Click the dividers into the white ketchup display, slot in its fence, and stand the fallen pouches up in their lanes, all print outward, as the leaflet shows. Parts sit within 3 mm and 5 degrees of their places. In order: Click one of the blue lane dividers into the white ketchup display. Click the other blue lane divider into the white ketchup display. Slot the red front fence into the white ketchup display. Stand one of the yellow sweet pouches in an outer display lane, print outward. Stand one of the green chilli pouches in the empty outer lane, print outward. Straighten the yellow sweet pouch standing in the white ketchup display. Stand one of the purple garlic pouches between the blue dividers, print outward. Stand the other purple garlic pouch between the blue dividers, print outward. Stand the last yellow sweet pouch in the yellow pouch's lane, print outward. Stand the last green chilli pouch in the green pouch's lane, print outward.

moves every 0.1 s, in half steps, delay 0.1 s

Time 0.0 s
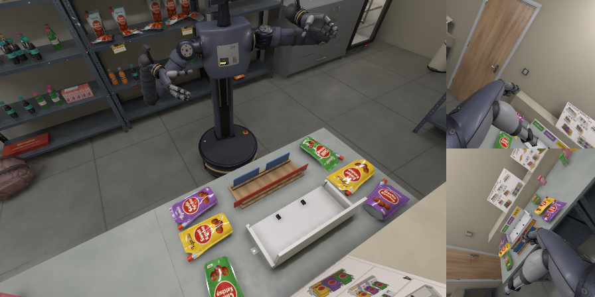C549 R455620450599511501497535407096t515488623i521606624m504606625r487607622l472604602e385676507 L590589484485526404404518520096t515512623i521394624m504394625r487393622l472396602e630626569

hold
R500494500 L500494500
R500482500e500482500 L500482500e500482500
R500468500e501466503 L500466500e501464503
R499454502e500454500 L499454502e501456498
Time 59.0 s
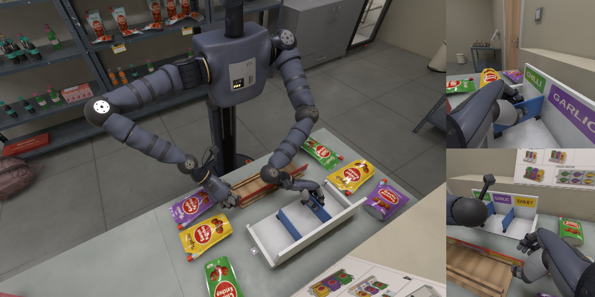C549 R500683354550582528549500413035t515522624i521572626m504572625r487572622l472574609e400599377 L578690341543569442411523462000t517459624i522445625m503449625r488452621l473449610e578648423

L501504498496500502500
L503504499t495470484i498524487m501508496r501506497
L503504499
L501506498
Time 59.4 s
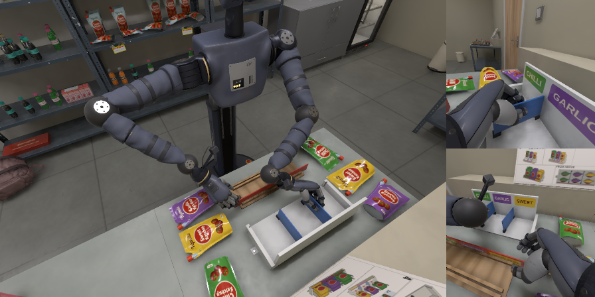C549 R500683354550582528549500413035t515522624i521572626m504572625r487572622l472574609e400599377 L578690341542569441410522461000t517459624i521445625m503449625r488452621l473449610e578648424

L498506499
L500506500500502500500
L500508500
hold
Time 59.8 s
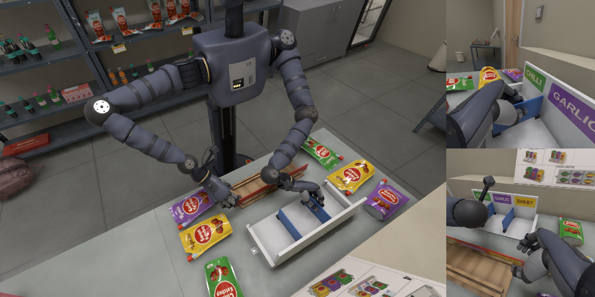C549 R500683354550582528549500413035t515522624i521572626m504572625r487572622l472574609e400599377 L578691341542569441410522462000t516459624i520445625m503449625r488453621l473449610e578649424

hold
L500500500
L499492502
L497488505
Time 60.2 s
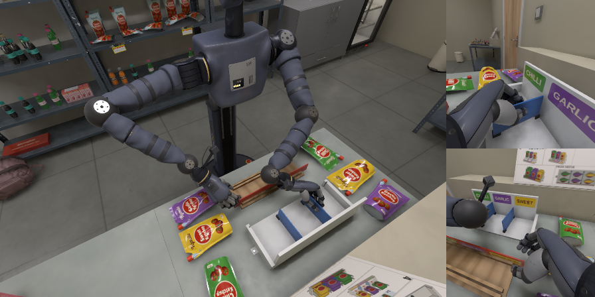C549 R500683354550582528549500413035t515522624i521572626m504572625r487572622l472574609e400599377 L578691341542569441410522462000t516459624i520445625m503449625r488453620l473449610e578649424

L497486508498500499500
hold
L500500500
L502504497
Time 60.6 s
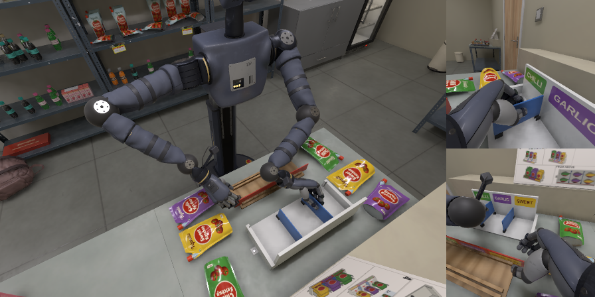C549 R500683354550582528549500413035t515522624i521572626m504572625r487572622l472574609e400599377 L578689342542568440410522462000t516459624i520445625m503449625r488453621l473449610e579648424

L501504498
L500502500
hold
L500500500
hold
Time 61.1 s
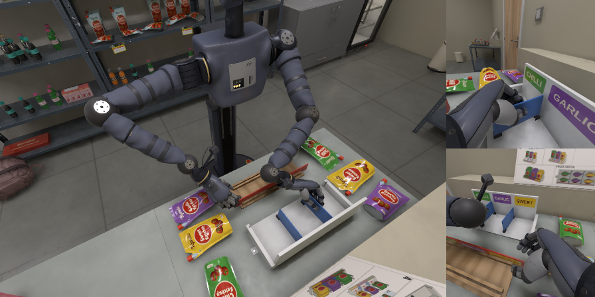C549 R500683354550582528549500413035t515522624i521572626m504572625r487572622l472574609e400599377 L578690341542568440410522462000t516459624i520445625m503449625r488453621l473449610e579649424

hold
L501502498499504502500
L502504497497506501500
L502504497
L501504498500502500500
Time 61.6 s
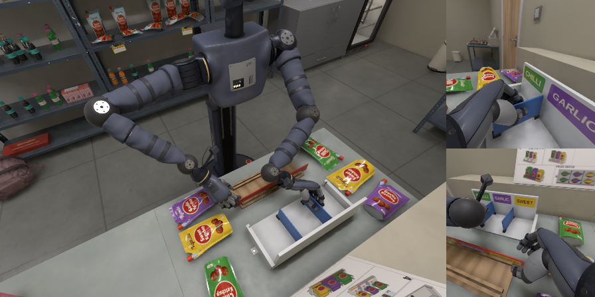C549 R500683354550582528549500413035t515522624i521572626m504572625r487572622l472574609e400599377 L578690341540568439409521464000t516459624i520445625m503449625r488453621l473449610e579649425

L501504498
L503506499
L503506499t495470485r501504498
L503510499
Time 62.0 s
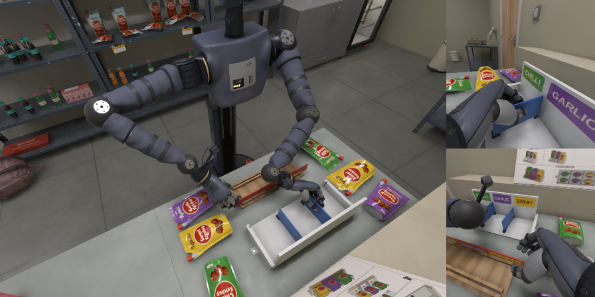C549 R500683354550582528549500413035t515522624i521572626m504572625r487572622l472574609e400599377 L578691340540568438409521465000t516459624i520445625m503449625r488453621l473449610e579649425

Le498496496
hold
hold
hold
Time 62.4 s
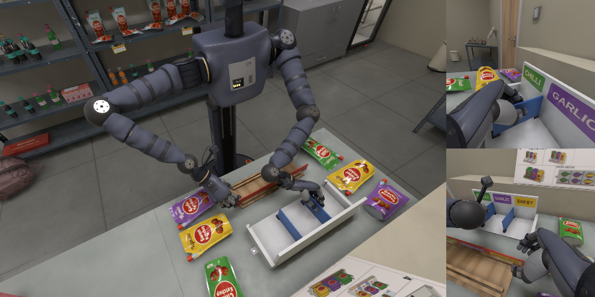C549 R500683354550582528549500413035t515522624i521572626m504572625r487572622l472574609e400599377 L578691340540567438409521464000t516459624i520445625m503449625r488453620l473449610e579648424

L501504498
L501500498
L502498501
L502496501
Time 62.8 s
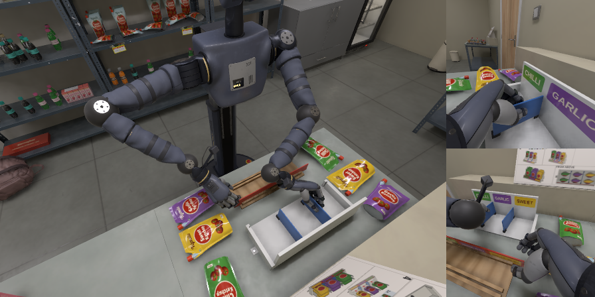C549 R500683354550582528549500413035t515522624i521572626m504572625r487572622l472574609e400599377 L578691340540568438409521465000t516459624i520445625m503449625r488453621l473449610e580648424

hold
hold
hold
hold
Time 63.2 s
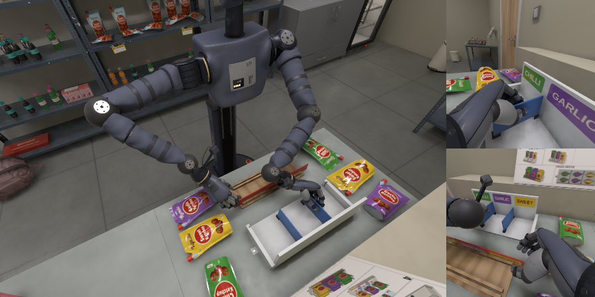C549 R500683354550582528549500413035t515522624i521572626m504572625r487572622l472574609e400599377 L578690340540568438409521465000t516459624i520445625m503449625r488453621l473449610e580648425

L500496500
L499494502499502497500
L501496503501502496500
L501498503499502494500t496469484m502507497r501503498
hold
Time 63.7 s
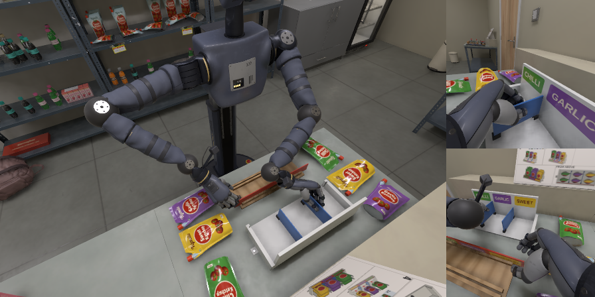C549 R500683354550582528549500413035t515522624i521572626m504572625r487572622l472574609e400599377 L578689341540567438409523466000t516459624i520445625m503449625r488453621l473449610e580648425

hold
L502500501m500505498
hold
hold
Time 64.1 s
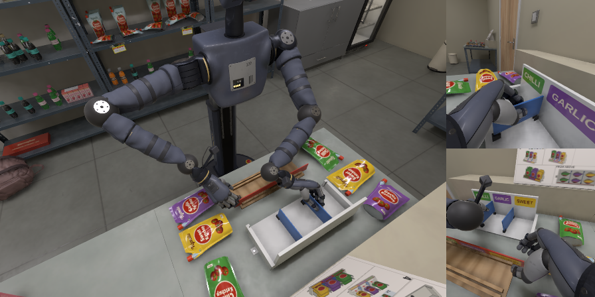C549 R500683354550582528549500413035t515522624i521572626m504572625r487572622l472574609e400599377 L578689341541566437409524466000t516459624i520445625m505448625r488452621l473449610e581648425

L500502500
L500504500
L500506500m500506497
L500506500
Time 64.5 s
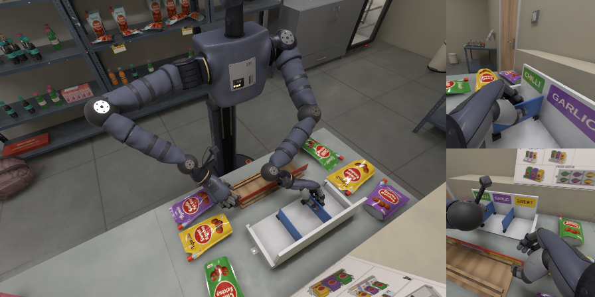C549 R500683354550582528549500413035t515522624i521572626m504572625r487572622l472574609e400599377 L578690341541566437409524466000t515459624i520445625m505448626r488452621l473449610e581648425

L500506500
L500506500
L502506501
L502506501
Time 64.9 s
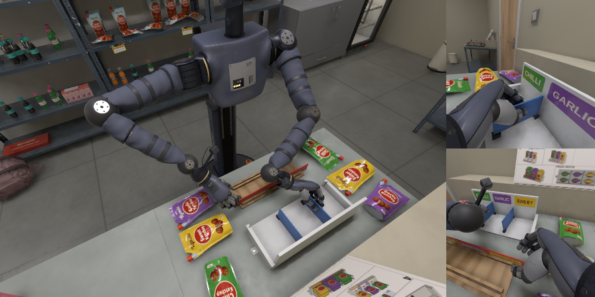C549 R500683354550582528549500413035t515522624i521572626m504572625r487572622l472574609e400599377 L578691341541566437409524466000t515459624i520445625m504448625r488452621l473449610e580649425

hold
L500502500
hold
Lt497469484m501507497r501503499
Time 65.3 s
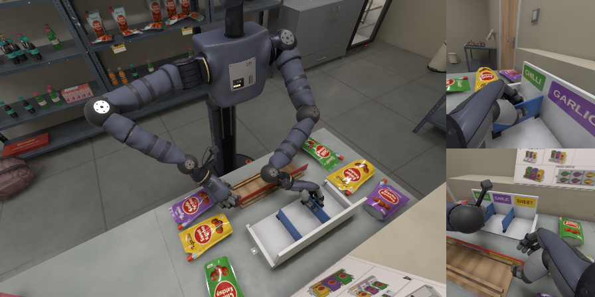C549 R500683354550582528549500413035t515522624i521572626m504572625r487572622l472574609e400599377 L578692341541566437409524466000t515459624i520445625m504448625r488452621l473449610e580649425

hold
L501508498503500502500
L502516497507500504500
L502518497
L501516498
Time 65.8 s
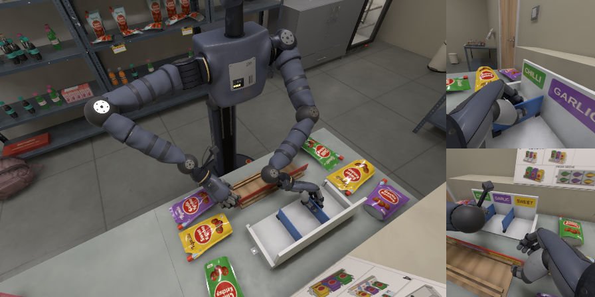C549 R500683354550582528549500413035t515522624i521572626m504572625r487572622l472574609e400599377 L578694341540569439409523466000t515459624i520445625m505448626r488452621l473449610e579649425

L502522501501500503500
L503526499
L503524499
Lt504466482i500519492m500509495
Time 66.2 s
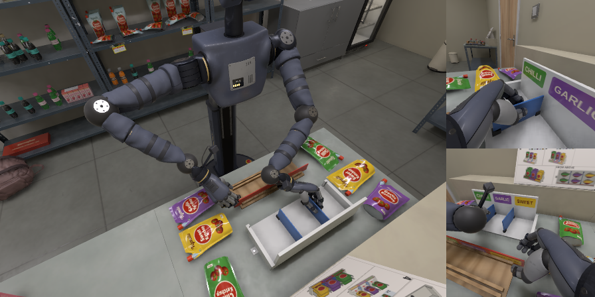C549 R499683354550582528549500413035t515522624i521572626m504572625r487572622l472574609e400599377 L578694341540568439409523466000t516459624i520445625m505448626r488452621l473449610e578650425

L501516498
L501510498
hold
hold
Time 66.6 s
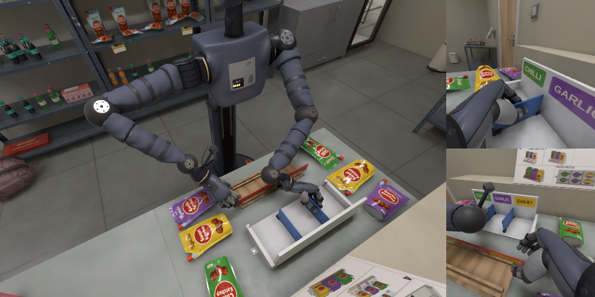C549 R500683354550582528549500413035t515522624i521572626m504572625r487572622l472574609e400599377 L578694341539569439409523467000t518457624i516445625m505447625r488451621l473449610e578650425

hold
L503502499
L503496499
L504492498
L501490498
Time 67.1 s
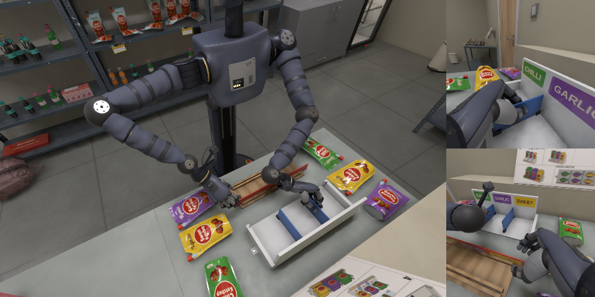C549 R500683354550582528549500413035t515522624i521572626m504572625r487572622l472574609e400599377 L578694341539569440408522467000t517458624i516445625m505447625r488451621l473449610e579650425

hold
hold
hold
R519502508498500499500 Lt501483493i502511496m500505498r500502499
R542506516 L503490499t500499500i500501500m500501500r500501500
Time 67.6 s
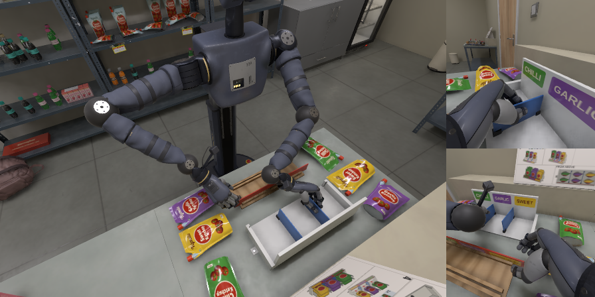C549 R500683353550582528549500413035t515522624i521572626m504572625r487572622l472574609e400599377 L578694341539570440408522467000t517458624i516445625m505447626r488451621l473449610e579650425

R564510523498502499500e530544472 Lt500501500i500499500m500499500r500498500l500498500e504498501
R576510523e544546466 Lt500502500i499497500m500497500r500497500l500497500e503492495
R562510522500500500500 Lt501502499i499496500m500496500r500495500l500495500
R543506514502500501500 L500496500t500507499i500492500m500492500r501492500l500490500
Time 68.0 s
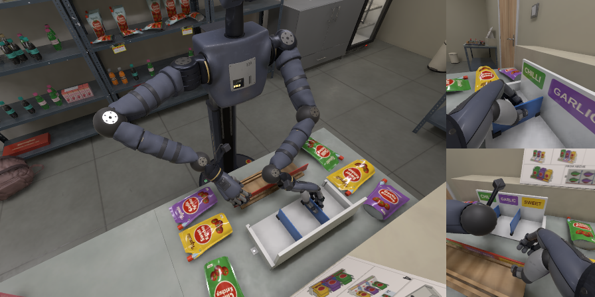C549 R512685358551582527548499412035t515522624i521572626m504572625r487572622l472574609e407606371 L578693341539569439408522467002t516461625i516443625m505446626r488450621l473448610e580649425

R521504509 L499482502t500518499i500484500m500483501r500482501l500485500
R508500503500500500500 L499464502t499516500i502488500m500486500r500485500l500484500
L499454504500502500500t499510500m500492499
L497450508500508500500i503499500m500498499r499494499l500493500
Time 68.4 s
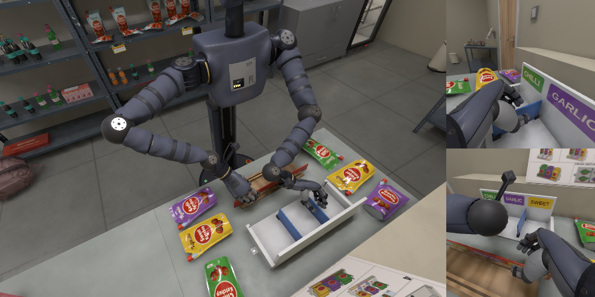C549 R518686360550582528549500413035t515522624i521572626m504572625r487572622l472574609e412608368 L578689341539569439408522466030t516475624i517430625m504431627r488434622l473433610e581648425

L496460517503518502500i503500500
L497474529504528505500e569488526
L498484537504534505500
L495490540504536505500
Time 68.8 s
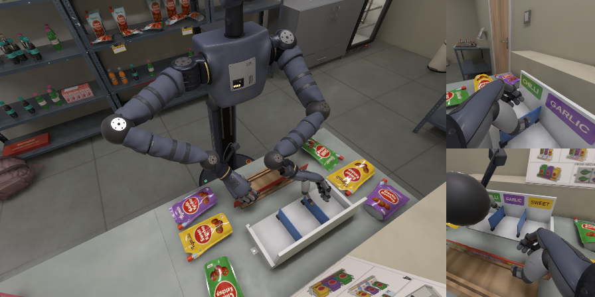C549 R518686359550582528549500413035t515522624i521572626m504572625r487572622l472574609e412608368 L577680344530571436405521479034t515478624i520429625m504429626r487428621l473426610e592645428

L493494541507536504500
L491498539507536504500
L492498538507536504500e558484543
L494500539507534504500e555480543
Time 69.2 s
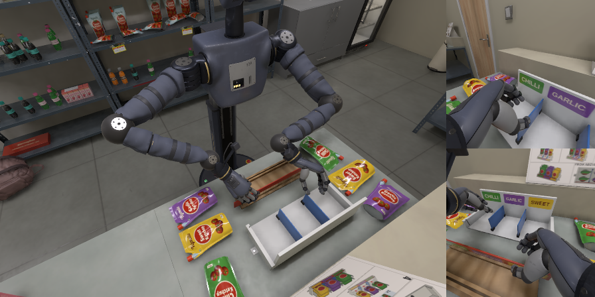C549 R518686360550582528549500413035t515522624i521572626m504572625r487572622l472574609e412608368 L575679353510574434402518506034t515478624i521429625m504429626r487428621l473426610e606643437

L495498540507534504500e553480547
L494500542507536504500e551478550
L493500541508536503500
L493500541508536503500
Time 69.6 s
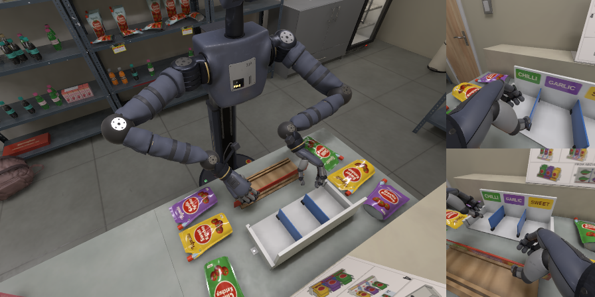C549 R518686360550582528549500413035t515522624i521572626m504572625r487572622l472574609e412608368 L573679361490578438406514532034t515478624i521429625m504429626r487428621l473426610e617639447

L493502541507536504500
L493502541507536504500
L491502539507536504500
L491504539507536504500e531466547
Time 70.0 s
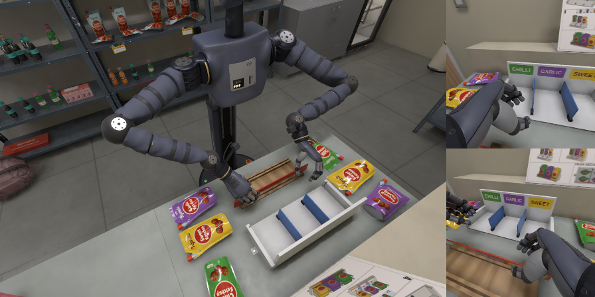C549 R518686360550582528549500413035t515522624i521572626m504572625r487572622l472574609e412608368 L570679371473580447418510557034t515478624i521429625m504429626r487428621l473426610e626634459

L490508541507536504500
L493510541507534504500
L492516538507532504500
L494522534505530503500
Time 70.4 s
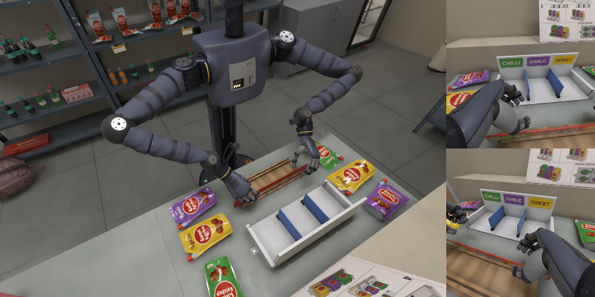C549 R518686360550582528549500413035t515522624i521572626m504572625r487572622l472574609e412608368 L567681380458582461436504577034t515478624i521429625m504429626r487428621l473426610e632628469

L496522524503522502500
L497520515503514502500
L498512506
hold
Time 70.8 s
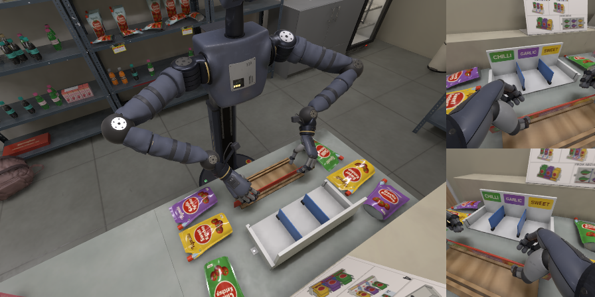C549 R518686360550582528549500413035t515522624i521572626m504572625r487572622l472574609e412608368 L566686386450582471450500587034t515478624i521429625m504429626r487428621l473426610e634626475

L500500500500502500500
hold
hold
hold
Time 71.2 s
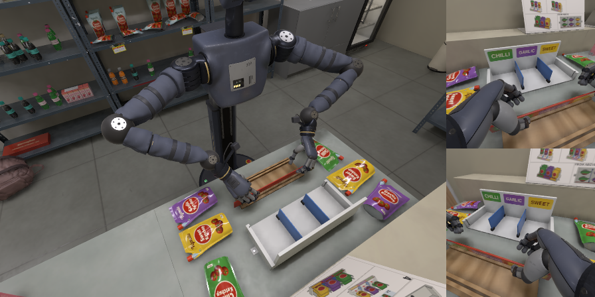C549 R518686360550582528549500413035t515522624i521572626m504572625r487572622l472574609e412608368 L566686386450582472451500587034t515478624i521429625m504429626r487428621l473426610e634626475

R499520502 L499518502503498499500
R499538502502500501500 L501538503
R499548502 L499546502503500499500e493518493
R500546500 L500544500
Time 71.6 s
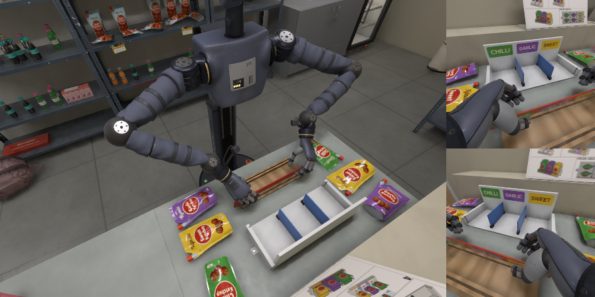C549 R518691360550582529549501413035t515522624i521572626m504572625r487572622l472574609e413611368 L566691386450582473451499587034t515478624i521429625m504429626r487428621l473426610e633628475

R500536500 L500536500
R500524500 L499524502
R500512500 L500512500
hold
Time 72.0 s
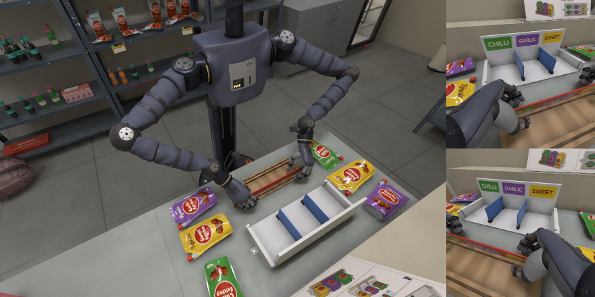C549 R518698360550582529549501413035t515522624i521572626m504572625r487572622l472574609e414617368 L566698387450583473451498587034t515478624i521429625m504429626r487428621l473426610e632632474

L500500500
hold
Lt501493501i500507500m500508500
Lt501483500i501511499m499509500
Lt502480498i501515496m499510499
